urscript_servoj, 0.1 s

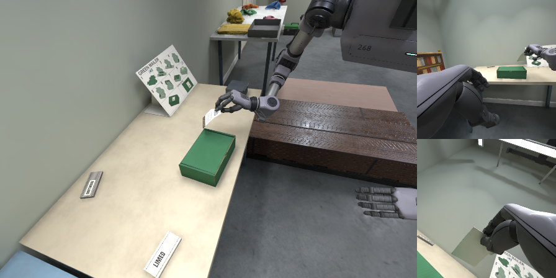R joints -36 25 109 -93 -65 116, 329 -469 206, 57 -70 -42, 29 -31 91, 0, tips 15 42 123, 21 50 126, 5 51 125, -11 45 119, -28 48 110. L joints -9 17 121 78 -75 -24, 369 118 144, -17 -64 -75, -68 62 -38, 64, tips 15 -7 125, 24 -86 126, 5 -86 126, -14 -87 122, -36 -87 109. Torso joints 494. Base. Camera 899 -25 714, -54 -49 -68, -62 78 -7
servoj([-0.6318, 0.4304, 1.8963, -1.6247, -1.1354, 2.0301]) # right
rq_move(255) # right
set_thumb([0.015, 0.042, 0.123]) # right
set_index([0.021, 0.050, 0.126]) # right
set_middle([0.005, 0.051, 0.125]) # right
set_ring([-0.011, 0.045, 0.119]) # right
set_little([-0.028, 0.048, 0.110]) # right
servoj([-0.1501, 0.3052, 2.1124, 1.3602, -1.3057, -0.4182]) # left
rq_move(86) # left
set_thumb([0.015, -0.007, 0.125]) # left
set_index([0.024, -0.086, 0.126]) # left
set_middle([0.005, -0.086, 0.126]) # left
set_ring([-0.014, -0.087, 0.122]) # left
set_little([-0.036, -0.087, 0.109]) # left
set_torso([0.494])
set_base([0.000, 0.000, 0.0000])

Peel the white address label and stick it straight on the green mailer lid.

servoj([-0.4078, 0.2380, 1.7919, -1.6774, -1.1326, 1.8444]) # right
rq_move(254) # right
set_thumb([0.022, 0.071, 0.108]) # right
set_index([0.019, 0.026, 0.114]) # right
set_middle([0.005, 0.036, 0.115]) # right
set_little([-0.028, 0.049, 0.110]) # right
servoj([-0.1500, 0.3039, 2.1116, 1.3610, -1.3063, -0.4186]) # left
rq_move(85) # left
set_thumb([0.015, -0.008, 0.125]) # left
set_ring([-0.014, -0.086, 0.122]) # left
set_little([-0.037, -0.087, 0.109]) # left
set_base([0.000, 0.000, 0.0001])
